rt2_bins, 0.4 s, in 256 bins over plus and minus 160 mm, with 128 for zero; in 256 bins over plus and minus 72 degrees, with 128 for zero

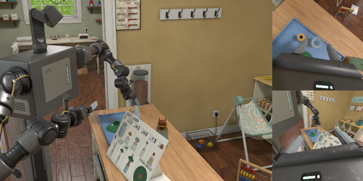R 314 -87 1241, -11 99 -7, 94 13 31, 110. L 272 655 970, 25 50 -83, 89 -46 -1, 66. Camera 909 -1031 1712, -33 88 -34, 94 34 -1

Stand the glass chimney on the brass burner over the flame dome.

0 128 128 128 128 128 128 0 133 132 109 128 127 128 103
